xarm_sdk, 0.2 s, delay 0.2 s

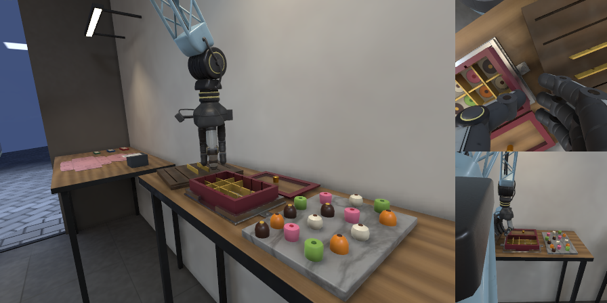R 644 -158 83, 4 6 -100, 64 77 8, 15, tips 0 -20 176, 30 19 178, 0 18 178, -30 18 178. Camera 221 -690 232, 66 73 -18, 73 -68 -6
arm.set_servo_cartesian([644.3, -157.8, 82.7, 175.7, -0.4, 140.4])
arm.set_gripper_position(82)
arm.move_thumb(0.0, -20.0, 175.8)
arm.move_index(30.3, 18.6, 178.0)
arm.move_middle(0.0, 18.0, 178.4)
arm.move_ring(-30.3, 18.1, 177.7)

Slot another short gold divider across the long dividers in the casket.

arm.set_servo_cartesian([670.6, -95.0, 82.3, 175.5, -0.1, 108.2])
arm.set_gripper_position(81)
arm.move_thumb(0.0, -19.9, 175.8)
arm.move_index(30.3, 19.1, 178.0)
arm.move_middle(0.0, 18.5, 178.3)
arm.move_ring(-30.3, 18.6, 177.7)
